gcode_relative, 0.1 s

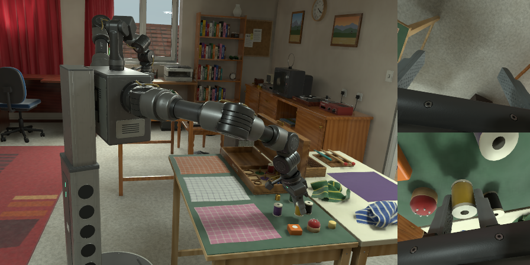R 538 -633 47, 36 -12 -92, 33 95 0, 31. L 356 422 317, 0 0 -100, 0 100 0, 110. Base. Camera -403 -1409 642, 51 82 -27, 86 -51 5

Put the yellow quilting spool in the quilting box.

T1 G91 G1 X5.5 Y9.9 Z15.1 A0.0 B0.0 C0.0 S25.3
